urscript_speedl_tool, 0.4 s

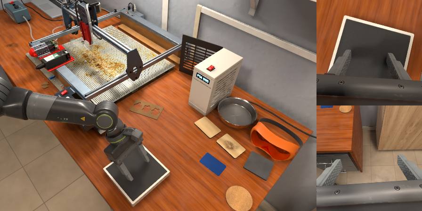R 35 475 -141, 54 68 50, 71 -5 -70, 110. L -53 669 355, 40 87 -30, -60 0 -80, 70. Camera 704, 1 73 68, 100 -2 0

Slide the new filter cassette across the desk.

speedl(in_tool([0.000, 0.000, 0.000, 0.00, 0.00, 0.00]), a=5) # right
rq_move(0) # right
speedl(in_tool([-0.088, 0.145, -0.051, 0.00, 0.00, 0.00]), a=5) # left
rq_move(93) # left
